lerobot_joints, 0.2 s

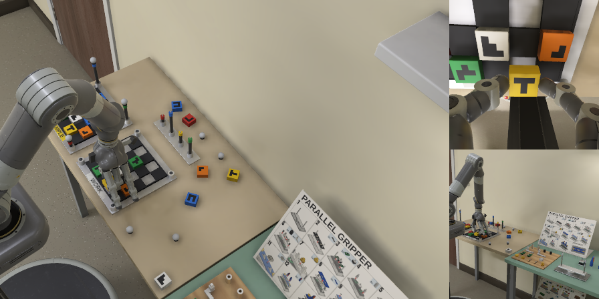R joints 30 31 40 131 -46 45 119, 414 29 64, -15 -4 -99, -8 -100 5, 35, tips 0 -31 176, 30 114 166, 0 28 178, -30 114 166. Torso joints 755. Base. Camera 18 -880 1476, 43 43 -79, 75 -66 5
{"j1.pos": 30.4, "j2.pos": 30.6, "j3.pos": 40.2, "j4.pos": 130.8, "j5.pos": -45.5, "j6.pos": 45.4, "j7.pos": 119.3, "grip.pos": 23, "thumb_x.pos": 0.0, "thumb_y.pos": -30.6, "thumb_z.pos": 175.7, "index_x.pos": 30.3, "index_y.pos": 113.8, "index_z.pos": 166.1, "middle_x.pos": 0.0, "middle_y.pos": 28.2, "middle_z.pos": 177.9, "ring_x.pos": -30.3, "ring_y.pos": 114.1, "ring_z.pos": 165.8, "t1.pos": 755.1, "forward.pos": 0.0, "left.pos": 0.0, "turn_left.pos": 0.0}

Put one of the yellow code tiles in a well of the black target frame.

{"j1.pos": 30.6, "j2.pos": 30.5, "j3.pos": 40.0, "j4.pos": 131.2, "j5.pos": -45.5, "j6.pos": 44.5, "j7.pos": 119.5, "grip.pos": 14, "thumb_x.pos": 0.0, "thumb_y.pos": -27.9, "thumb_z.pos": 175.0, "index_x.pos": 30.3, "index_y.pos": 119.8, "index_z.pos": 160.4, "middle_x.pos": 0.0, "middle_y.pos": 24.3, "middle_z.pos": 176.9, "ring_x.pos": -30.3, "ring_y.pos": 119.5, "ring_z.pos": 160.7, "t1.pos": 755.2, "forward.pos": 0.1, "left.pos": 0.0, "turn_left.pos": 0.0}
